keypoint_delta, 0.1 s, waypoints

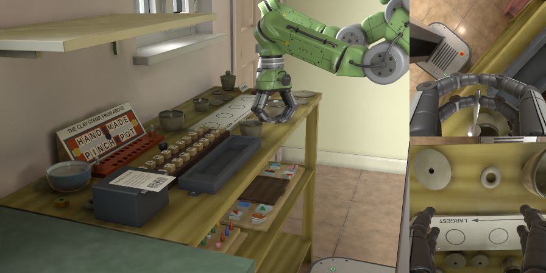R 224 353 1707, 0 100 0, -40 0 -92, 126, tips 18 -74 147, 18 74 147, -18 74 147, -18 -74 147. L 182 376 1247, 4 99 -14, -97 0 -26, 0, tips 18 7 130, 18 -6 130, -18 -10 130, -18 10 130. Base. Camera 453, -1 31 95, 100 3 0

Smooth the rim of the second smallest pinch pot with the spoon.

R500500500500500500500500501 L495500530500500500500500500t500499499i500501499m500502499r500498499
